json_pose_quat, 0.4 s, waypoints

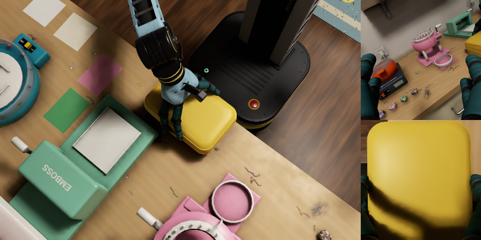R 462 53 64, 2 43 -90, 100 -3 0, 112, tips 19 -71 127, 19 69 129, -19 78 123, -19 -78 123. L 276 430 224, 93 -37 -7, -36 -83 -43, 112, tips 19 66 131, 19 -66 131, -19 -66 131, -19 66 131. Camera 688 220 902, -21 -20 -96, -63 78 -2
{"right": {"position": [0.462, 0.053, 0.064], "rotation": [0.153, -0.699, -0.679, -0.161], "gripper": 0.112, "thumb": [0.019, -0.071, 0.127], "index": [0.019, 0.069, 0.129], "middle": [-0.019, 0.078, 0.123], "ring": [-0.019, -0.078, 0.123]}, "left": {"position": [0.276, 0.430, 0.224], "rotation": [0.024, -0.671, 0.293, -0.681], "gripper": 0.112, "thumb": [0.019, 0.066, 0.131], "index": [0.019, -0.066, 0.131], "middle": [-0.019, -0.066, 0.131], "ring": [-0.019, 0.066, 0.131]}}

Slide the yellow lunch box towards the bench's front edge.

{"right": {"position": [0.455, 0.066, 0.062], "rotation": [0.127, -0.805, -0.549, -0.184], "gripper": 0.109, "thumb": [0.019, -0.061, 0.131], "index": [0.019, 0.053, 0.134], "middle": [-0.019, 0.064, 0.130], "ring": [-0.019, -0.068, 0.128]}, "left": {"rotation": [0.024, -0.670, 0.293, -0.681]}}
